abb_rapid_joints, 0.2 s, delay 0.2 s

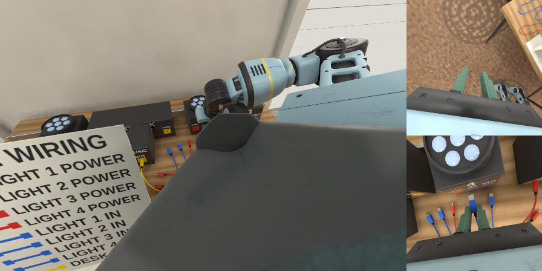R joints 80 93 -77 128 -123 70 -95, 374 -479 98, 26 -23 -94, -66 -75 0, 14. L joints 86 125 -52 118 111 -76 -1, 287 571 333, 35 0 -94, -1 -100 0, 30. Torso joints 436. Base. Head -58 48. Camera 139 -66 565, 36 -57 -74, -85 -53 0
T_ROB_R: MoveAbsJ [79.6,92.7,-76.9,128.1,-123.2,69.9,-94.5], vmax, fine, tool0;
T_ROB_R: g_MoveTo 13.9;
T_ROB_L: MoveAbsJ [85.9,124.8,-51.5,118.0,110.8,-75.7,-1.0], vmax, fine, tool0;
T_ROB_L: g_MoveTo 30.3;
Set_torso [435.8];
Set_base [0.0,0.0,0.0];
Set_head [-57.9,48.0];

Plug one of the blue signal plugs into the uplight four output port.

T_ROB_R: MoveAbsJ [80.9,93.9,-74.7,129.6,-120.7,72.0,-96.6], vmax, fine, tool0;
T_ROB_R: g_MoveTo 0.0;
Set_base [0.0,0.1,0.0];
